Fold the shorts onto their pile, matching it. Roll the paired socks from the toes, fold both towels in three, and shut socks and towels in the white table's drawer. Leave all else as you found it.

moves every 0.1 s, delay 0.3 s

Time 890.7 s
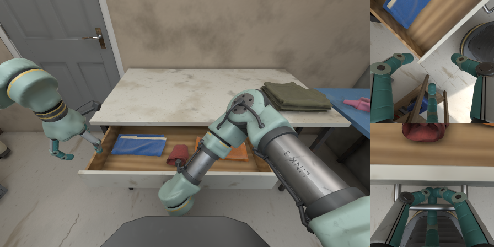C540 R496655335500584554587527458000t500495646i505505645m492505647e542558325 L423597337500599517596504474079t500548647i541476647m459476647e370538280 E500540

R501497530t500502499m508495497
R500497531e508499501
R500497531e507500501
R500496532m509495496e507501501
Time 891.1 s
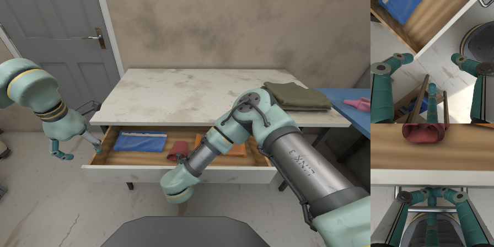C540 R496655341500584554587527458001t500494646i506506645m489506648e545558326 L423597337500599517596504474079t500548647i541476647m459476647e370538280 E500540

R501496533t500507496i494495496m514492492e507502501
R501496533t500517490i482488487m526485482e506502501
R501496534t500525482i472482475m535480469e505502500
R500495534t500525483m534480470
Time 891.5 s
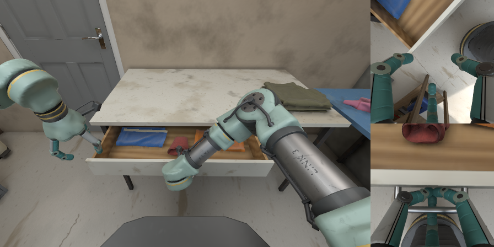C540 R496656351500584554587527458001t500494646i506506645m489506648e547558326 L423598337500599517596504474079t500548647i541476647m459476647e370538280 E500540

R500495534
R500495533i475481476m533481471
R500495533i475480476
R500495532t500521485i477482479m530483474
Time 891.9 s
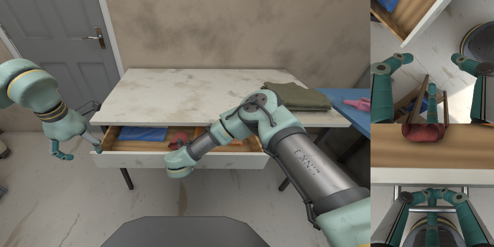C540 R496656361500584554587527458000t500497644i502507643m492504646e548559326 L423598337500599517596504474079t500548647i541476647m459476647e370538280 E500540

R501495531t500515490i484486486m524486482
R500495530t500508494i491491493m516491489
R500495529t500502499i499496499m508496496
R500495528t500499500i502498501m505498498
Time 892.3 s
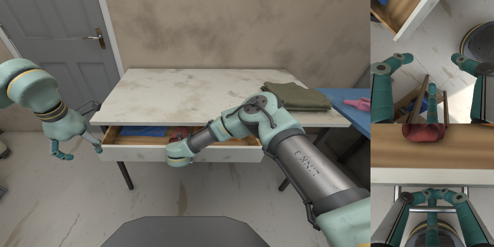C540 R496656370500584554587527458000t500497645i502507644m492505646e549561326 L423598337500599517596504474079t500548647i541476647m459476647e370538280 E500540

R500495526t500499500
R501496524i501498500
R501496522t500506496i495495496m512493493
R501496521t500516490i483488486m524485482
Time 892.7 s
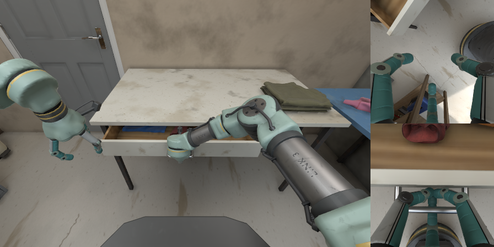C540 R496655379500584554587527458001t500495646i505507645m490506648e548563326 L423598337500599517596504474079t500548647i541476647m459476647e370538280 E500540

R500496519t500525483i473482475m534480470
R500495518
R500495517t500523484i474481476
R500495517m532481472
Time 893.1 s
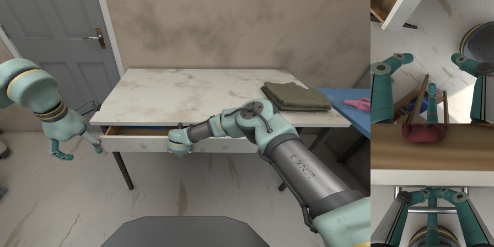C540 R497656385500584554587527458000t500496644i503506643m492505646e547565326 L423598337500599517596504474079t500548647i541476647m459476647e370538280 E500540

R500495517t500523484
R501495516
R500495515t500518488i480484483m527484479
R500495514t500511493i487488490m520487487
